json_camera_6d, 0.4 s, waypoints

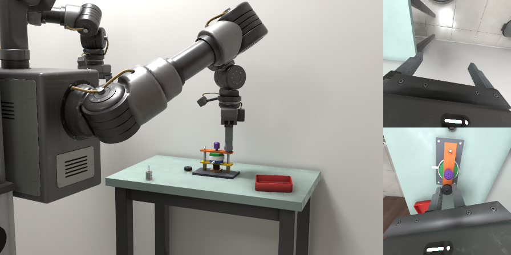R 112 56 1439, 0 99 16, 9 -16 98, 24. L -330 -94 1636, -1 99 16, -87 -8 48, 110. Base. Camera 379, 1 -99 -16
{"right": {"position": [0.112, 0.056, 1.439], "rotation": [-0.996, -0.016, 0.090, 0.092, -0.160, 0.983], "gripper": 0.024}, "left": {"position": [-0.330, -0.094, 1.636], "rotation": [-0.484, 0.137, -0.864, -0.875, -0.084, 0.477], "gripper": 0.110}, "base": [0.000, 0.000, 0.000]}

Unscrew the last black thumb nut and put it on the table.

{"right": {"position": [0.111, 0.052, 1.438], "rotation": [-0.971, 0.037, -0.237, -0.239, -0.157, 0.958], "gripper": 0.014}, "left": {"position": [-0.331, -0.095, 1.636], "rotation": [-0.484, 0.138, -0.864, -0.875, -0.083, 0.477], "gripper": 0.110}, "base": [0.000, 0.000, 0.000]}
